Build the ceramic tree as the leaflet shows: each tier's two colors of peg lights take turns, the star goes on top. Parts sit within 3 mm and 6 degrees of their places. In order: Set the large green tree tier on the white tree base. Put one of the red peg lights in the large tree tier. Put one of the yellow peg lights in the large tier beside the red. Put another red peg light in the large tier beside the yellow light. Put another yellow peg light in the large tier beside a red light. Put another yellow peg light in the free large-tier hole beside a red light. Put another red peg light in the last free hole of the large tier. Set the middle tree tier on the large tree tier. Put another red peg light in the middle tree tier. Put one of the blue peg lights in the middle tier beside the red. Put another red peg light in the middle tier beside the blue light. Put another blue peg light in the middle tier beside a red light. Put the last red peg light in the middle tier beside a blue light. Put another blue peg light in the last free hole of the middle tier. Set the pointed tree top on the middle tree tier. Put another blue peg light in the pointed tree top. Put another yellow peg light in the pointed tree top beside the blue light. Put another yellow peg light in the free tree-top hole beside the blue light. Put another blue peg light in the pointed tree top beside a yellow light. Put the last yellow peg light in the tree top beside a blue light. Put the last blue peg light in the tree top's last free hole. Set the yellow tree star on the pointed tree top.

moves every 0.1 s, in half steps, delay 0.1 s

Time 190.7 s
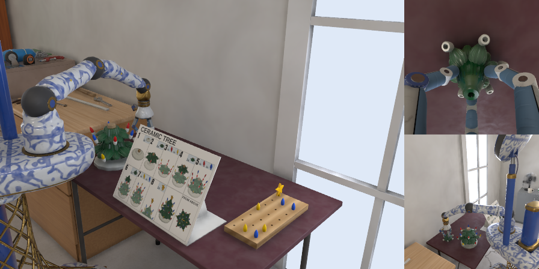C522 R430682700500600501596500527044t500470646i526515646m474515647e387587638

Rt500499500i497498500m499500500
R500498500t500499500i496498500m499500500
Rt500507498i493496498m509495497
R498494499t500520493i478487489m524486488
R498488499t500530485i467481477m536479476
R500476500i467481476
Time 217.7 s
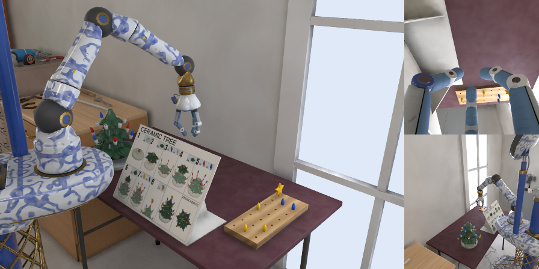C522 R494636582510599493598492515030t500477646i519511647m480511647e418534565

R578530426506516502500e569534489
R578530426504516500500
R576532425503514502500
R573536423505514503500
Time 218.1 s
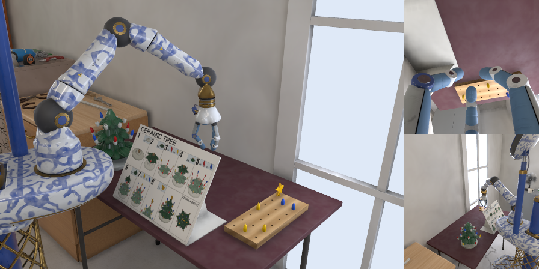C522 R511642566507600496600493504030t500477646i519511647m480511647e433541563

R572536420506514502500
R569538421504514500500
R566540419503512502500
R562542418503512502500
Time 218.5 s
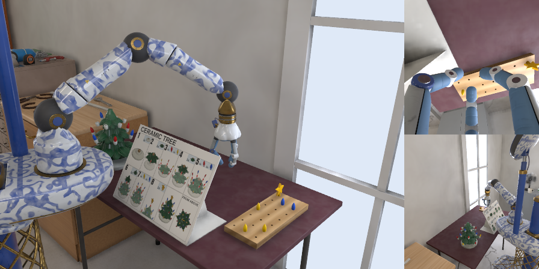C522 R527651549504600499600496493030t500477646i519511647m480511647e449552555

R557544415503512502500
R551546412504512500500
R544552412503510499500
R534556410502510501500
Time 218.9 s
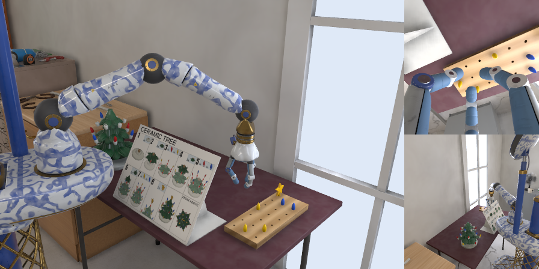C522 R539661530501600501599499484030t500477646i519511647m480511647e462566543

R520558413502510501500
R504560419502508501500e520550454
R489552436501506498500e513528473
R480542454501504498500
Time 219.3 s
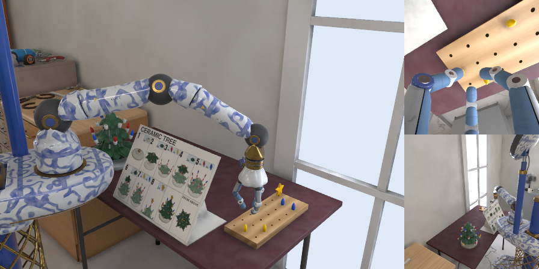C522 R542675510500600503597501477030t500477646i519511647m480511647e470581529

R478530472500502500500
R484520485
R492508495
hold
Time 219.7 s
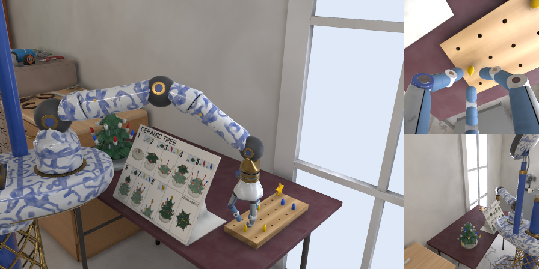C522 R538680506500600503597501476030t500477646i519511647m480511647e470581527

hold
hold
R500518500500502500500t500504500i496497500m504498500
R500536500
R502536501t500504500m504498500
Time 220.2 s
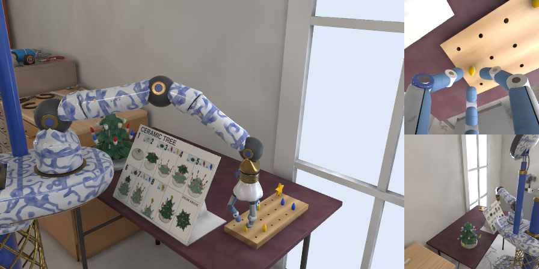C522 R538681506500600503597501476029t500478646i519511647m480511647e470581527

R500528500t500504500i495498500m505498500
R500514500t500504500i496498500m504498500
Rt500504500i496498500m504498500
Rt500504500i495497500m504497500
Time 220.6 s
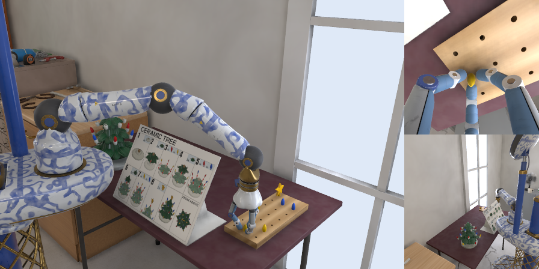C522 R538687506500600503597501475016t500484646i513508647m486508647e471586527

Rt500504500m504497500
Rt500504500i495497500m505497500
Rt500502499i497498498m503498498
R500492500t500505497i493496495m507496495
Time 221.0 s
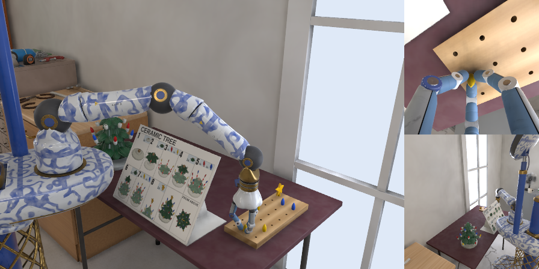C522 R538687506500600503597501475011t500486647i511506648m488507648e471586527

R500482500t500508495i489494492m511494492
R500466500
R500454500i490494494
R498466499m510494495
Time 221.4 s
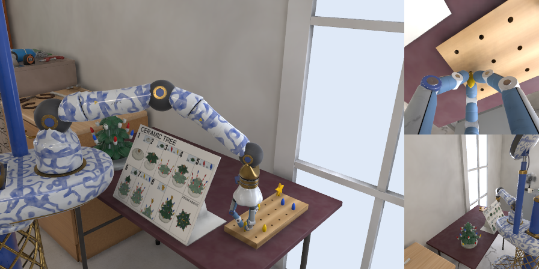C522 R539682506500600503597500475008t500487646i510506646m489506646e470581527

hold
hold
hold
hold
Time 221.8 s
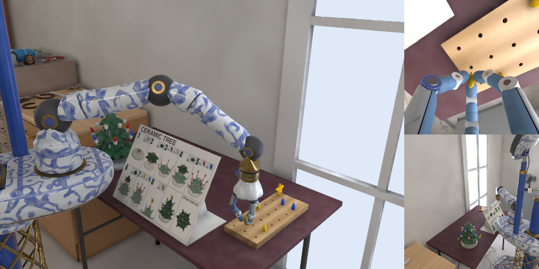C522 R538679506500600503597501475009t500487646i510505646m489506646e470580527

hold
hold
R499500502
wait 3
R511494509
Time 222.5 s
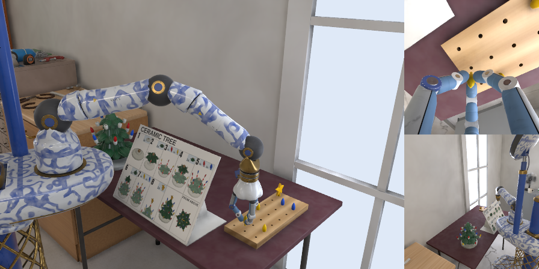C522 R538679506500600503597501475009t500487646i510505646m489506646e470580527

R521486523
R523478543497500501500
R516470560
R500464578497500501500
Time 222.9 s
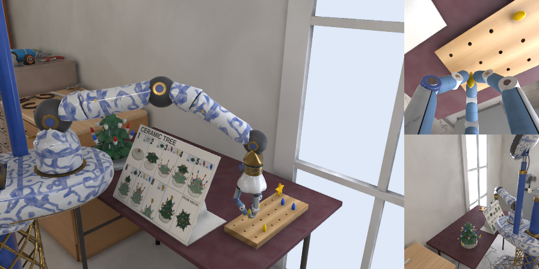C522 R542676513500600502597501475009t500487646i510505646m489506646e470581529

R486460593497500501500
R471460598497500501500
R460462596496500502500
R454464591496500502500e457454575
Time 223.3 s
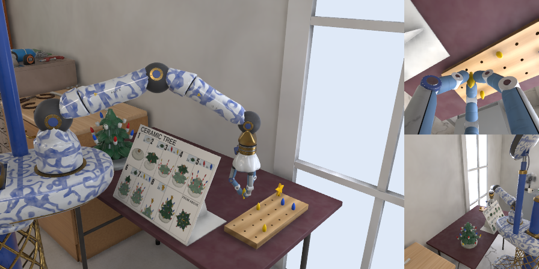C522 R536666536499600499597500475009t500487646i510505646m489506646e463570545

R447464590494500501500e455454571
R444466588494500501500e451454561
R442468587496500502500
R439468584496500502500
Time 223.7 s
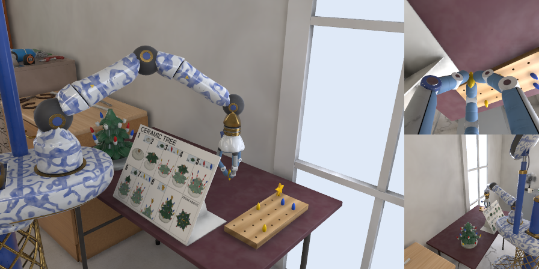C522 R524659555499600496597500475009t500487646i510505646m489506646e452560560

R436468585493500503500
R436470582493500503500
R434472581493500503500
R432474580
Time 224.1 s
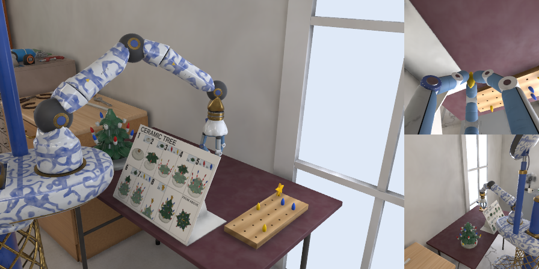C522 R512653571498600492597500475009t500487646i510505646m489506646e443554568

R430472581494500501500
R429472578493500503500e439486540
R427476577493500503500
R427476577494500501500t500508496i491495495
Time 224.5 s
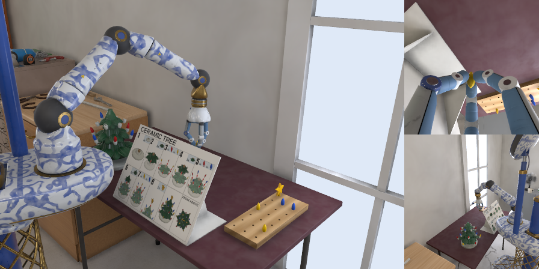C522 R496647588497599487597500475009t500487646i510505646m489506646e429549576

R426476576494500501500
R424476575493500503500
R426478576493500503500
R424478575494500501500
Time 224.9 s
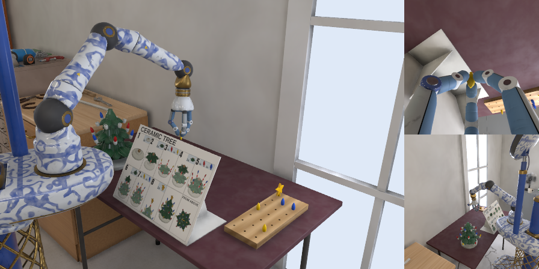C522 R479642604496598483597499475009t500487646i510506646m489506646e417547581

R422480574494500501500
R420480573496500502500
R419482572495500504500
R419482572494500501500e459516524
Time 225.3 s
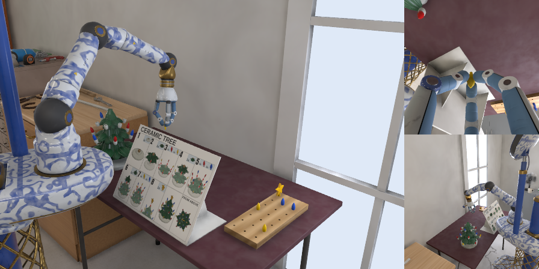C522 R462638620496598479597499476009t500487646i510506646m489506646e407547585

R419484572494500501500e459520524
R418484569496500502500e466522523
R418486569496500502500
R417490568496500502500
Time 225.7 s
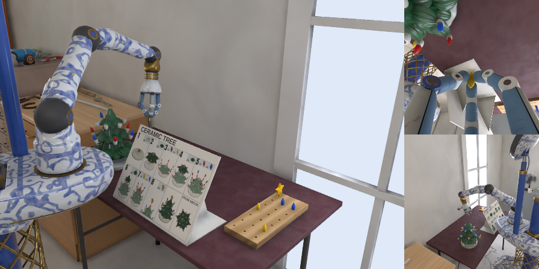C522 R444634635495597475597499476009t500487646i510506646m489506646e398551590

R415490567496500502500
R413492566496500502500
R413496566497500501500
R414502561497502501500
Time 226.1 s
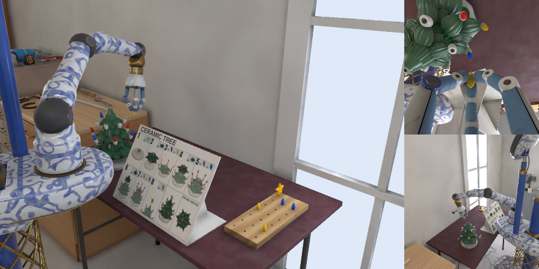C522 R424632650494596471597499476009t500487646i510506646m489506646e393558595

R418506554496502502500
R429512545
R445516534
R463516521
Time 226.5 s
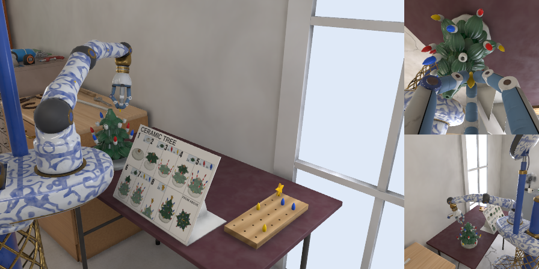C522 R406634662494595469597498475009t500487646i510506646m489506646e390572602

R477514509m510493494
R491508504
R497502501
hold
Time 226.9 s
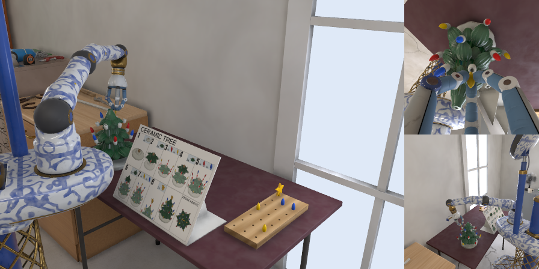C522 R403636663493595470597499475008t500487646i510506646m489506646e389574603

hold
R502506497497498501500
R503512495496498500500
R503516495
R500516493498500499500
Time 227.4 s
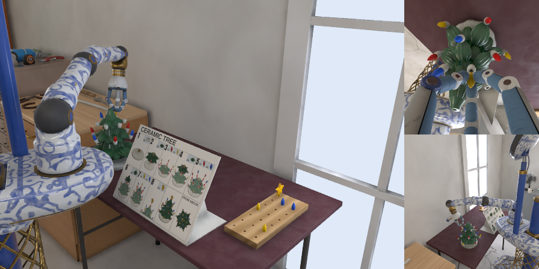C522 R403639662494594468597498476008t500487646i510506646m489506646e390576603

R498516492
R499514494
R499508497
Ri492495496
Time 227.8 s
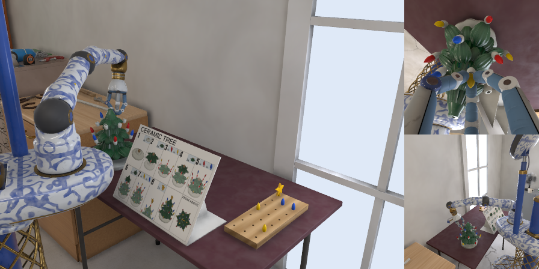C522 R403642661494594467597498476008t500487646i510506646m489506646e388575603

R500500500
hold
Rt500506497i494496497m508495496
Rt500502499i498499499m503498499
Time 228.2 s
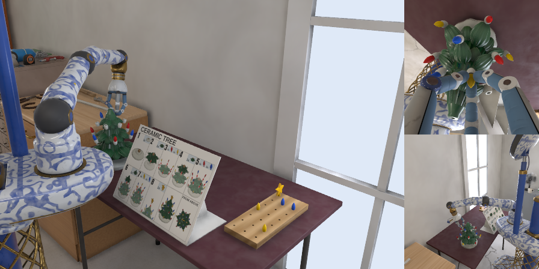C522 R403642661494594467597498476009t500487646i510506646m489506646e388575603

R500498500502502501500t500499500i501500500m499500500
Rt500499500i501501500m499501500
R502498501t500498500i501501500m498501500
R502496501t500498500i502501500m498501500
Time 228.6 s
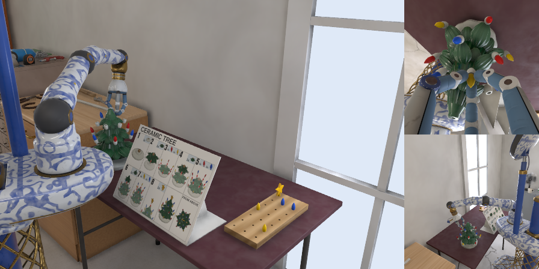C522 R403641661493594468597498475012t500485646i512506647m488507647e388574603

R501494503t500494500i506503500m494503500
R501488503t500493500i508504500m493504500
R501480506
R502468508i504503500
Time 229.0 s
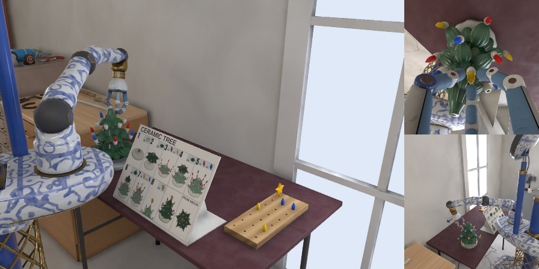C522 R403639662493594468597498475024t500479646i517509647m483510647e389575603

R501462510501500498500
R501470506509500496500
R501480498518500497500
R499482494527500496500
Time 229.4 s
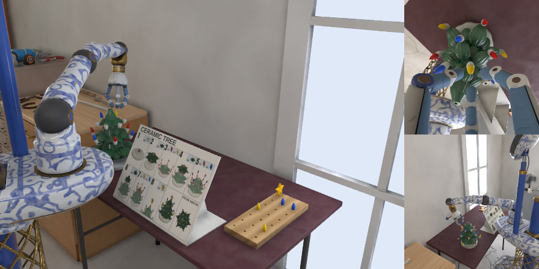C522 R404633664495596472597498475029t500477646i520511647m480511647e390573602

R498482496530500493500e445406453
R499484494529500495500e454424454
R500486496525500494500e469442459
R502490497518500495500
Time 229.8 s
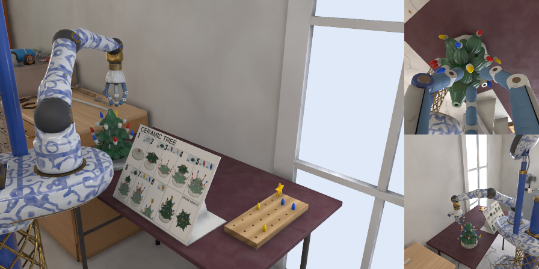C522 R403630663498600493597501475030t500477646i520512647m480511647e380554593

R500492500511500498500
R498496499506500499500
hold
hold
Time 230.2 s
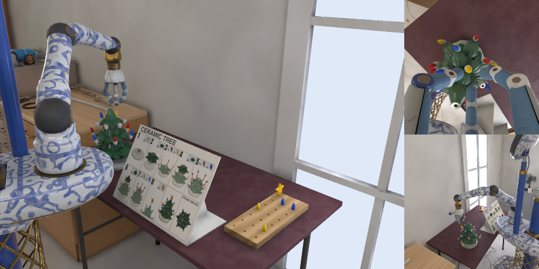C522 R403629663499600501597501475030t500477646i520512647m480511647e377548588

hold
B501497500
B506486500
B512472500
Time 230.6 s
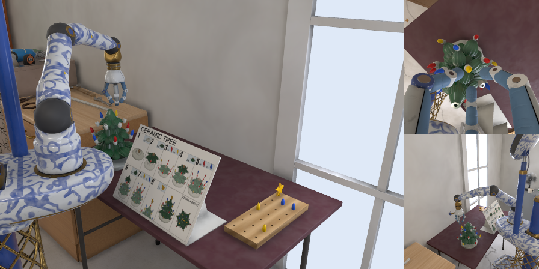C522 R404629663500600501597500475030t500477646i520512647m480511647e377548588

B517460500
B521453500
B522450500
B521452500
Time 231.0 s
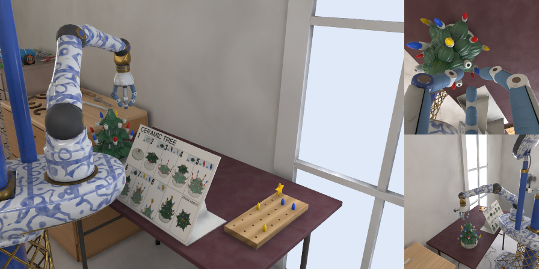C522 R418629649500600501597500475030t500477646i520512647m480511647e390548576

B517459500
B512470500
B507485500
hold
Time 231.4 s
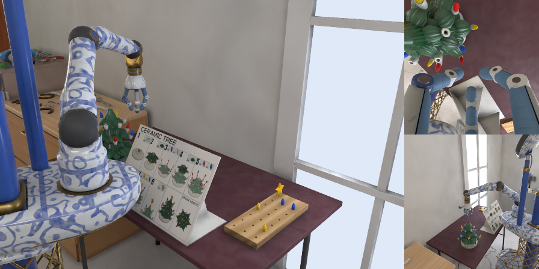C522 R431629637499600501597501475030t500477646i520512647m480511647e404548563

hold
hold
hold
hold
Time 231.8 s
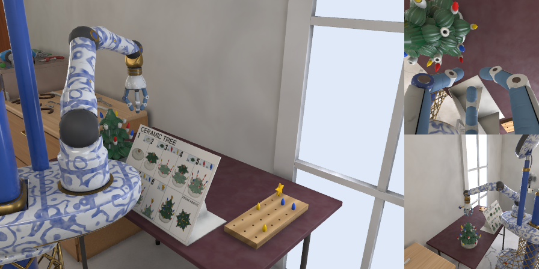C522 R431629637500600501597501475030t500477646i520512647m480511647e405548562

hold
hold
R501500498
R511500490
R522500481500498500500
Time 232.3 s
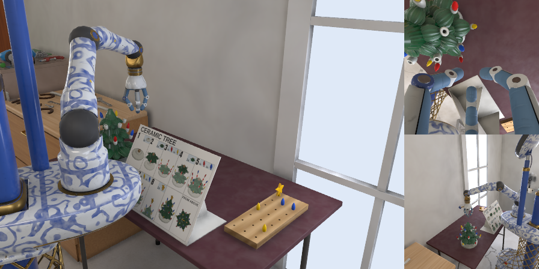C522 R431629637500600501597501475030t500477646i520512647m480511647e405548562

R539504468
R554510456500498500500
R567516443500496500500
R577520435500494500500
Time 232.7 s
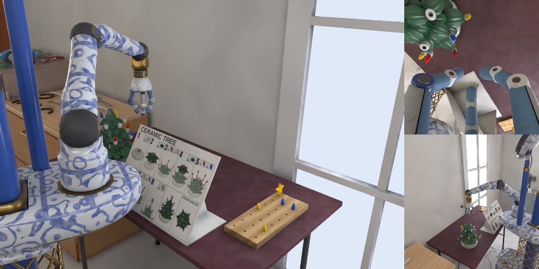C522 R439630631500600501597501476030t500477646i520512647m480511647e408544559

R582522431500492500500
R585524431498492499500
R585526431498492499500
R585526431500492500500e537492490
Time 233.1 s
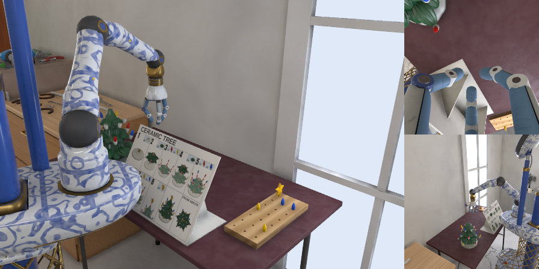C522 R457635616499600501598501481030t500477646i520512647m480511647e415539555

R582526431500490500500
R582526431498490499500
R582528431498490499500
R582528431500490500500
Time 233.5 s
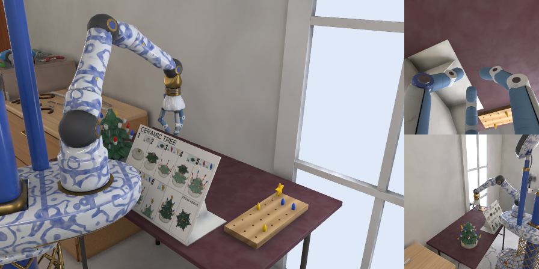C522 R478642600500600501599501489030t500477646i520512647m480511647e427538553

R581528433500490500500
R581530433499490497500
R582532431499490497500
R582532431500490500500
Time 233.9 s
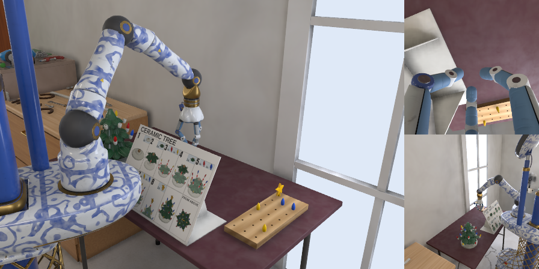C522 R494648587500600501600500496030t500477646i520512647m480511647e437539551

R581530433500490500500e559524493
R581532433500490500500
R580532435501490498500
R581534433501492498500
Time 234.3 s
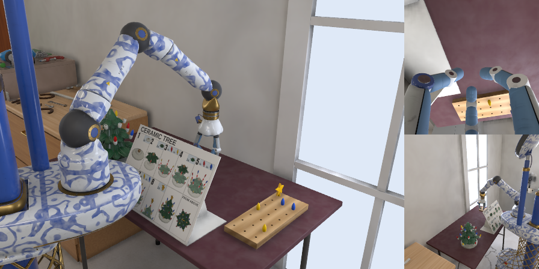C522 R512655572500600501600500504030t500477646i520512647m480511647e451544549

R582536431498492499500
R581538433498490499500
R578538433501492498500
R577540435501492498500
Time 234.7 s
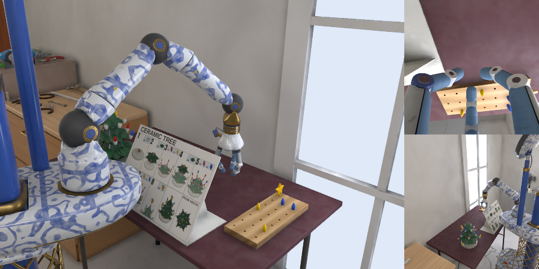C522 R530663557500600500599500511030t500477646i520512647m480511647e466552544

R576544437501494498500
R571544441501494498500
R557542451
R541538465499498497500
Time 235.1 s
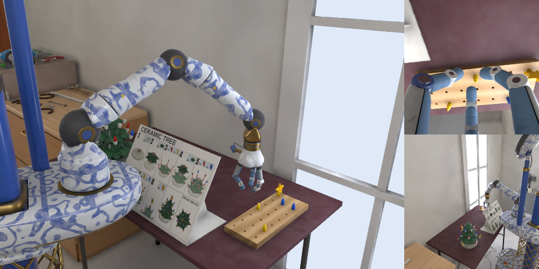C522 R548673542500600501599500516030t500477646i520512647m480511647e482566535

R525532480499498497500e520534494
R513524491500498500500e511524498
R505512496e504512500
hold
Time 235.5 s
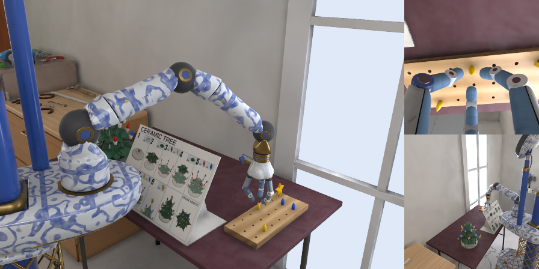C522 R553679539500600500598500518030t500477646i520512647m480511647e486572534

hold
hold
R500518500t500502501i498499500m503499500
R499534502501500498500t500504501i496497500m505497500
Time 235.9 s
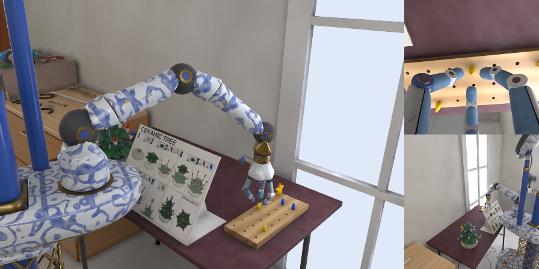C522 R553680538500600500598500518030t500477646i520512647m480511647e486572534

R499536502t500504500
R498526499t500506500i496497500m505497500
R498514499t500506500i495498500m505497500
Rt500505500i495498500m505497500
